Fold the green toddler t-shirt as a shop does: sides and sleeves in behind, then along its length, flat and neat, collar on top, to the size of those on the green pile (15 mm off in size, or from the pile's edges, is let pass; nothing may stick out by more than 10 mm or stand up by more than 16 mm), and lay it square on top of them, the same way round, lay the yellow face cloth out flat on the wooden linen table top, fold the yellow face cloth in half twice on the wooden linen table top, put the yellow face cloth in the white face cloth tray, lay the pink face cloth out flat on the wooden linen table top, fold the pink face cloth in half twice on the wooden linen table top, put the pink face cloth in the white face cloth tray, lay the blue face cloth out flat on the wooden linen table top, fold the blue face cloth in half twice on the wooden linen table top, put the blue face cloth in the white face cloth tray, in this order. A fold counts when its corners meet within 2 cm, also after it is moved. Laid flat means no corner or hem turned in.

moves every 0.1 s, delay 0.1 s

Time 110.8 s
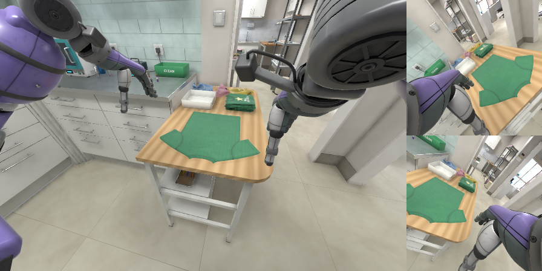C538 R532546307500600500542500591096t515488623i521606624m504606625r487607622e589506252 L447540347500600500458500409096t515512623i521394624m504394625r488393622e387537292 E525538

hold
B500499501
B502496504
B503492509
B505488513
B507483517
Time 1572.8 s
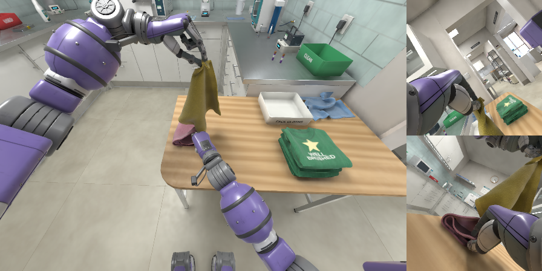C551 R485618337476577560472436571005t515532624i515561625m506543574r490540566e547605230 L492538347567574494427568506000t518459623i516443625m506455563r489457556e413547294 E500552

hold
Rt500501500
Ri500499500
Rt500502500
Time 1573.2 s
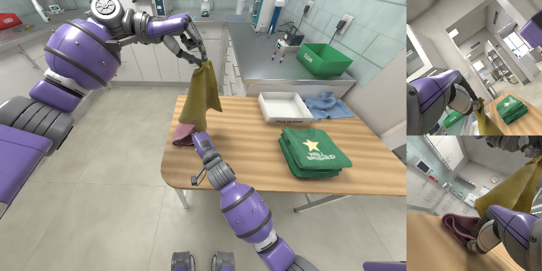C551 R485618337476577560472436571005t515532625i515561625m506543574r490540566e547605230 L492538347567574494427568506000t518459623i516443625m506455563r489457556e413547294 E500552

R501500499t500505499i500496499
Rt500502500i500499500
Rt500503499i500498499
R500500499t501506498i501494498m500500498r500500498
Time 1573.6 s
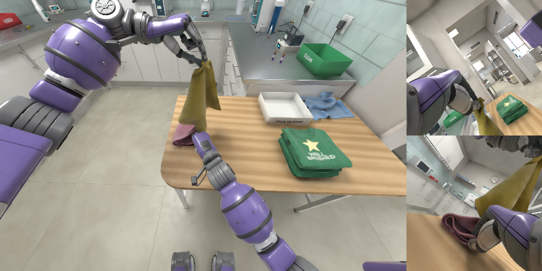C551 R486618336476577560472436571000t515536624i516559625m506543574r490540566e547605230 L492538347567574494427568506000t518459623i516443625m506455563r489457556e413547294 E500552

Rt501511497i502490497m500500497r500500497
R501501499t501509497m500500497
R501501499m500500497r500500497
Rm500500497r500500497
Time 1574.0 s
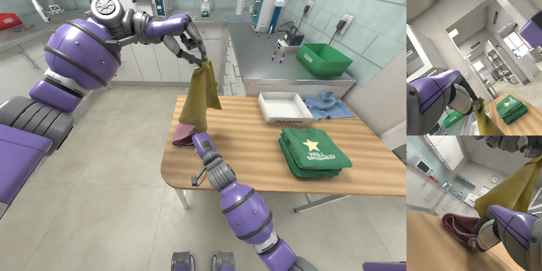C551 R486619336476577560472436571000t516539623i517555624m506544571r490541563e547605229 L492538347567574494427568506000t518459623i516443625m506455563r489457556e413547294 E500552

R500500499m500500497
R500500499m500500497r500500497
Rm500500497
Rm500500497r500501497
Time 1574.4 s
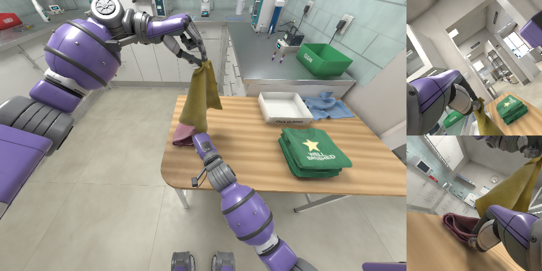C551 R486619336476577560472436571000t516539623i517555624m506544567r490541559e547605229 L492538347567574494427568506000t518459623i516443625m506455563r489457556e413547294 E500552

Rm500500497
Rr500501498
Rm500501498r500501499
Rr500501499
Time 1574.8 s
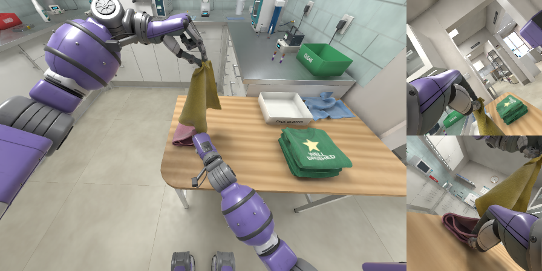C551 R486619336476577560472436571000t516539623i517555624m506544564r490542557e547605229 L492538347567574494427568506000t518459623i516443625m506455563r489457556e413547294 E500552

Rr500501499
hold
hold
hold
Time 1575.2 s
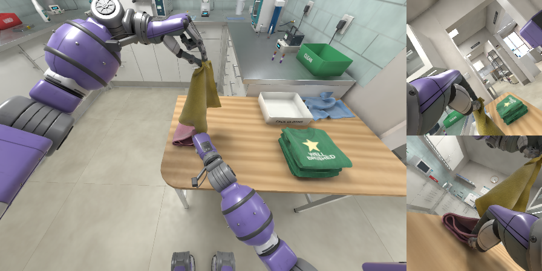C551 R486619336476577560472436571000t516539623i517555624m506545563r490543555e547605229 L492538347567574494427568506000t518459623i516443625m506455563r489457556e413547294 E500552

R501496501
R501492502
R501489504
R501490504
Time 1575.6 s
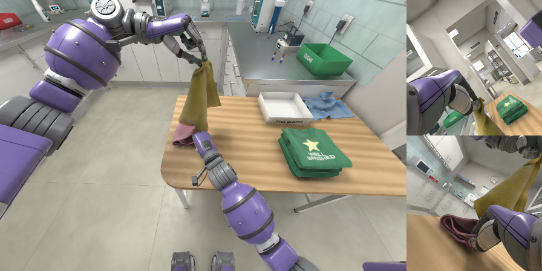C551 R486617336476577560472436571000t516539623i517555624m506545563r490543555e548605229 L492538347567574494427568506000t518459623i516443625m506455563r489457556e413547294 E500552

R503493504
R505497504
R506500505
R506501505
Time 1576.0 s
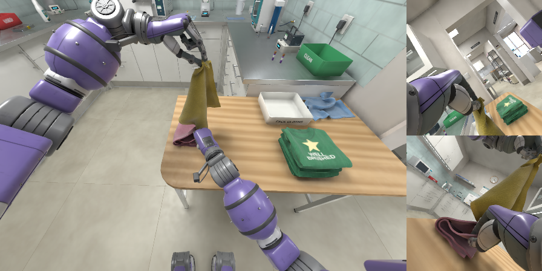C551 R488614338476577560472436571000t516539623i517555624m506545563r490543555e550604232 L492538347567574494427568506000t518459623i516443625m506455563r489457556e413547294 E500552

R504503502
R502506500
R501508498
R501508498
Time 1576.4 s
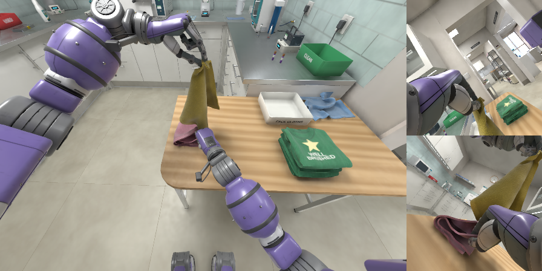C551 R489616339476577560472436571000t516539623i517555624m506545563r490543555e551604232 L492538347567574494427568506000t518459623i516443625m506455563r489457556e413547294 E500552

R501508498
R501507499
R500504499
hold
